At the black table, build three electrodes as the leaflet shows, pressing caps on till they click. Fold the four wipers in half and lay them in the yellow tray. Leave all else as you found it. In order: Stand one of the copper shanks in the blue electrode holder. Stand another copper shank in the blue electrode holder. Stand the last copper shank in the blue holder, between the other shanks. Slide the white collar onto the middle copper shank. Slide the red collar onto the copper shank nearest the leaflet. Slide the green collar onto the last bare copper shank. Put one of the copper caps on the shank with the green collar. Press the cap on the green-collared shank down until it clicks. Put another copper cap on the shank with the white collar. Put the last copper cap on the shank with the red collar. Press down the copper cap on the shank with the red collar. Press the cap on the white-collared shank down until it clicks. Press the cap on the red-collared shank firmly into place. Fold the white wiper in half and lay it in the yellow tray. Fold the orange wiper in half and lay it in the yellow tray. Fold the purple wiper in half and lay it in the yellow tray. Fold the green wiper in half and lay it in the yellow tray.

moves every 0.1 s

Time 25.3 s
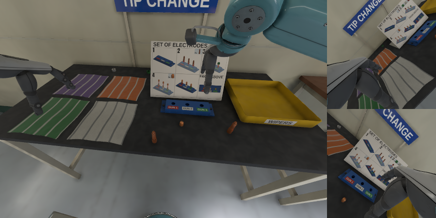C545 R536552336500600500519500598096t515488623i521606624m504606625e597522282 L422556319500600500481500402096t515512623i521394624m504394625e372555264 E511546

hold
E491498
E469493
E438486
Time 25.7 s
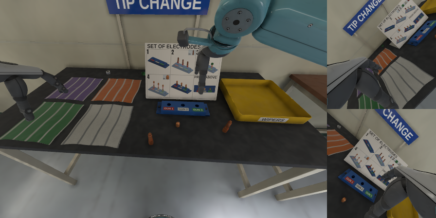C545 R528552338500600500511500599096t515488623i521606624m504606625e593522289 L415557313500600500489500401096t515512623i521394624m504394625e370555254 E507545

E405478
E380472
E364469
E361469
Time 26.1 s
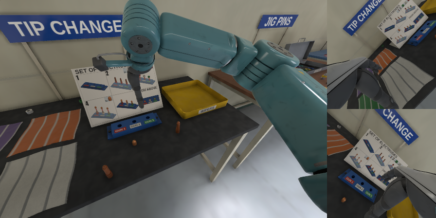C539 R480554338500600500467500594096t515488623i521606624m504606625e559524321 L389559267500600500533500405096t515512623i521394624m504394625e373557193 E481539

E371471
E393476
E424483
hold
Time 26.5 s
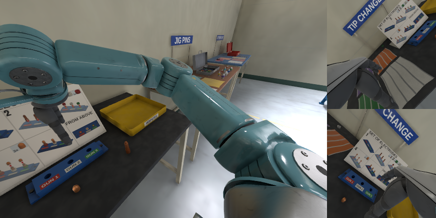C532 R430556313500600500426500567096t515488623i521606624m504606625e508526336 L385561206500600500574500433096t515512623i521394624m504394625e407560135 E452532

hold
hold
hold
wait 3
E504500
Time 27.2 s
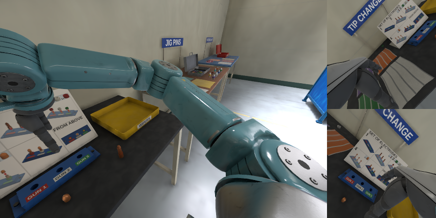C531 R425556308500600500421500562096t515488623i521606624m504606625e501526336 L387561199500600500578500438096t515512623i521394624m504394625e414560129 E448532

E519500
E543500
E573500
E602500
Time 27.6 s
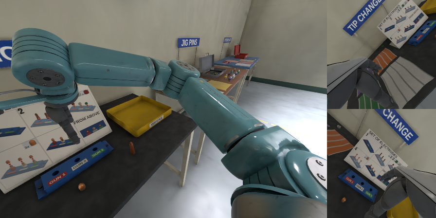C531 R438556319500600500432500574096t515488623i521606624m504606625e518526335 L384561217500600500568500426096t515512623i521394624m504394625e399560144 E458532

E627500
E645500
E657500
E662500
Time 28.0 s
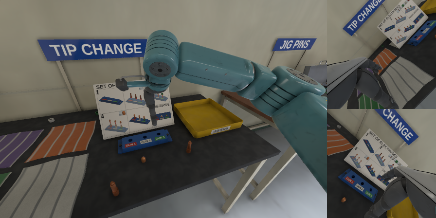C531 R491556339500600500477500597096t515488623i521606624m504606625e568526313 L393561277500600500523500403096t515512623i521394624m504394625e370560206 E487532

E658500
E647500
E629500
E605500
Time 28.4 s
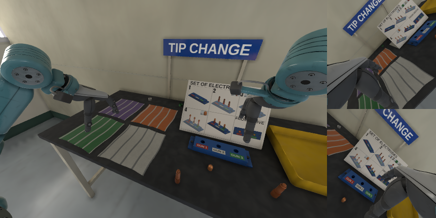C531 R569556316500600500550500586096t515488623i521606624m504606625e608526245 L456561339500600500449500414096t515512623i521394624m504394625e390560303 E530532

E575500
E543500
hold
hold
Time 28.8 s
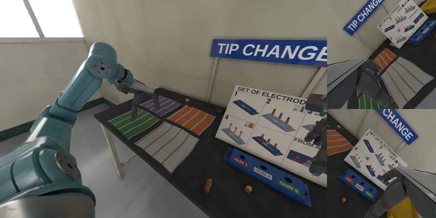C531 R589556296500600500571500571096t515488623i521606624m504606625e608526217 L485561347500600500429500429096t515512623i521394624m504394625e413560329 E545532

hold
hold
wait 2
E498500
E483504
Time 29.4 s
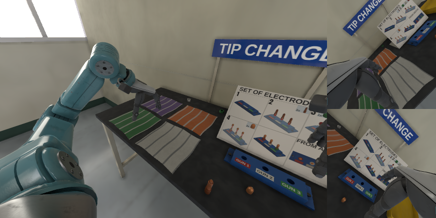C531 R590556296500600500571500571096t515488623i521606624m504606625e608526217 L485561347500600500429500430096t515512623i521394624m504394625e413560329 E545532

E455510
E421519
E392525
E376529
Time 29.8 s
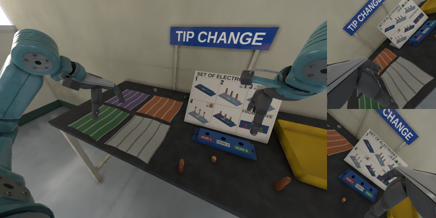C535 R567555318500600500549500587096t515488623i521606624m504606625e608525248 L453560338500600500451500413096t515512623i521394624m504394625e389559301 E529535

E376529
E392526
E421519
hold
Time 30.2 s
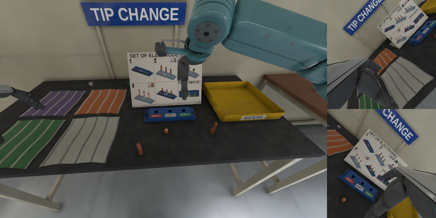C542 R515553340500600500499500600096t515488623i521606624m504606625e585523299 L406557301500600500501500400096t515512623i521394624m504394625e368556237 E499542

hold
hold
hold
hold
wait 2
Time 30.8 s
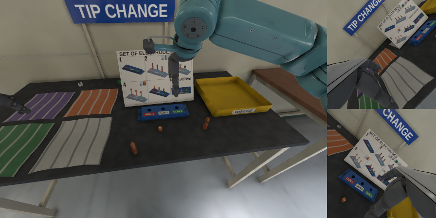C543 R511552341500600500495500600096t515488623i521606624m504606625e582522302 L403557297500600500505500400096t515512623i521394624m504394625e368556231 E497543

R504503500500499500500t500504501i500496501m500496500 L506502501500502500500t500496501i500504501m500504500
R508506500500497500500t500510501i500490501m500490500 L513504502500504500500t500490501i500510501m500510500
R513508500500496500500t500511501i500488501m500488500 L520506504500506500500t500489501i500512501m500512500
R516510500500495500500t500512500i500488500m500488500 L525508504500507500500t500487500i500512500m500512500
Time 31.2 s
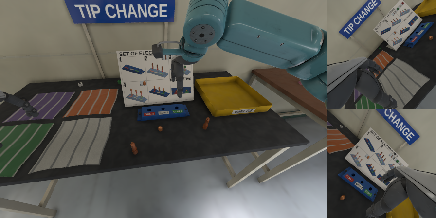C543 R515555341500600500490500600082t515498624i521594626m504596625e586524301 L410559299500600500498500400082t515502624i521406626m504404625e368553231 E497543

R518512500500495500500t500512500i500489500m500488500 L530510505500508500500t500488500i500511500m500512500
R520514500500494500500t500512500i500489500m500488500 L534510506501509500500t500488500i500511500m500512500
R523515499500493500500t500512500i500489500m500488500 L535511506501510499500t500488500i500511500m500512500e503422483
R524515499500493500500t500505500i500498500m500499500 L537512506500511499500t500495500i500504500m500505500e511422495
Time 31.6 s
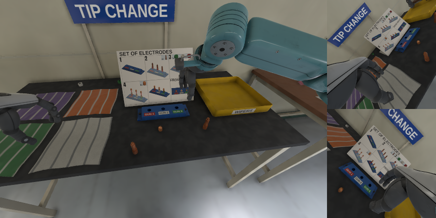C543 R523561341500600500481500598054t515512624i521581626m504582625e596529298 L423564301499600500485500401054t515488624i521419626m504419625e367530226 E497543

R524516500500492500500t501519498i500490499m500495499 L541513507500512499500t500497500i500505500m500505500
R525518501499492500500t500502500i500497500m500496500 L543514508500512499500t500501500i500501500m500501500
R527518500499492500500t500508499i500492499m500494499 L544514508501513499500t500490499i500508499m500504499
R527518500500492500500t499494500i500502500m500498500 L545514507501513499500t500498500i500501500m500502500
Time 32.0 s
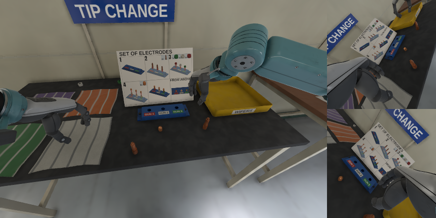C543 R534568341500600500470500595041t515520624i521575625m504577625e607535292 L441570304499600500468499405045t515483624i521424625m504422625e376505236 E497543

R527518500500492500500t500496500i500502500 L545514507500513499500t500491499i500507499m500504499
R526518500500491500500 L545515508500513499500t500502500i500498500m500500501
R527518500500491500500e522507478 L545515508500513499500i500498500m500499500
R527518500500492500500 L545514507500513498500e524501544
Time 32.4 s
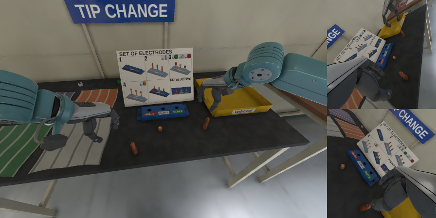C543 R544575341500600500459500591047t515516624i521578625m504578625e617540283 L458575307499600499453499412043t515482624i521424625m504423625e389495254 E497543

R523518500500493500500 L541514506501512498500e515515542
R516519500500495500500 L534514506501511499500e510524538
R509517500 L524515505501508499500e505524529
R504517500 L513517503e502524521
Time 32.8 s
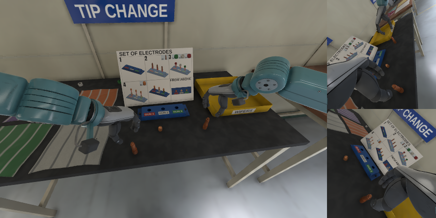C543 R552584341500600500452500588047t515516624i521578625m504578625e622543277 L473583309499600500440500420046t515483624i521423625m504422625e394502270 E497543

R500514500 L504517501
R499511500 L500514500
R500506500 L500509500
L500504500
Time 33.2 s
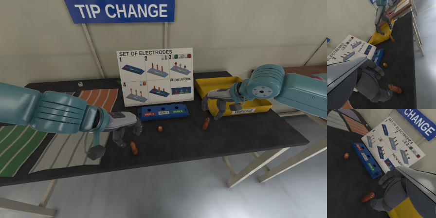C543 R552588341500600500452500588047t515516624i521578625m504578625e623545277 L473588309500600500439500420046t515483624i521423625m504422625e394507274 E497543

hold
L500500500
Rt500501500
R500504500t500505500i500495500m500496500 L500503501t500495500i500505500m500505500
R500509500 L500509501
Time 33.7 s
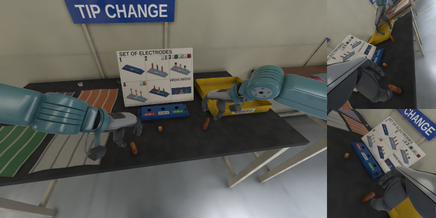C543 R552588341500600500452500588045t515517624i521577625m504577625e623545277 L473588309500600500439500420045t515483624i521423625m504423625e394508274 E497543

R500515501499499500500m500496500 L500515501
R500519501t500503500i500497500m500496500 L500519501t500499500i500501500m500500501
R499521501t500509499i500494499 L500521501t501489498i500507499m500503499
R500520500t500501500i500498500m500499500 L500521501t500499500i500502500m500502500
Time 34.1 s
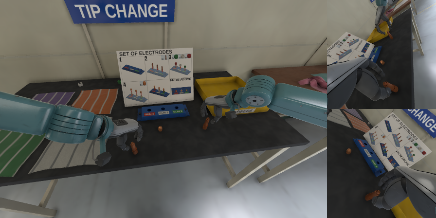C543 R552597341500600499452501588031t515525624i521570625m504571625e622548277 L473597310500600500440500420031t516475623i521430625m504428625e394513278 E497543

R500517500t500508499i500494499m500497500 L499518500t500490498i500507499m500505499
R500513500t502520495i499487497m500492498 L500513500t501480494i499514496m500509498
R500508500t500498501i500502501m500500501 L500508500t499503501i500498501m500500501
R500503500 Lm500497501
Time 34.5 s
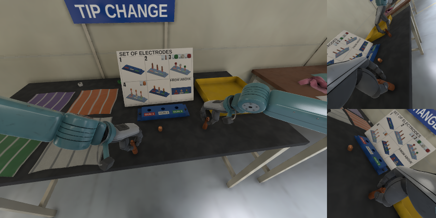C543 R552602341500600499452501588019t516532623i521565624m504568625e622550276 L473602310500600500439500420018t516467622i521436624m504432625e395518280 E497543

R500501500t499486503 Lt499515503i501490502
Rt499494501m500502500 Lt500507501m500498500
hold
hold
Rt500503500i500498500m500499500 Lt500499500
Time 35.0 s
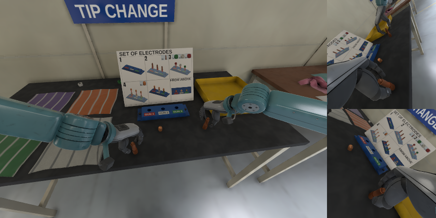C543 R552602341500600500452501588033t515523625i521571626m504571625e622550276 L473602310500600500440500420034t515478624i521429625m504429625e395518280 E497543

Rt500507500i500493500m500495500 Lt500495500i500504500m500505500
R501500500
Rt500506500i500493500m500495500 Lt500495500i500504500m500505500
Rt500505500i500493500m500495500 Lt500496500i500504500m500505500
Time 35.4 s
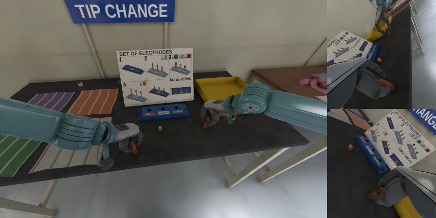C543 R552602341500600500452501588020t515530625i521563626m504566625e622550276 L473602310500600500440500420024t515473624i521433625m504434625e395518280 E497543

Rt500505500i500493500m500495500 Lt500496500i500504500m500505500
Rt500505500i500493500m500495500 Lt500496500i500504500m500505500
Rt500505500i500492500m500495500 Lt500496500i500504500m500505500
Rt500501500i500498499m500495500 Lt500496500i500504500m500505500
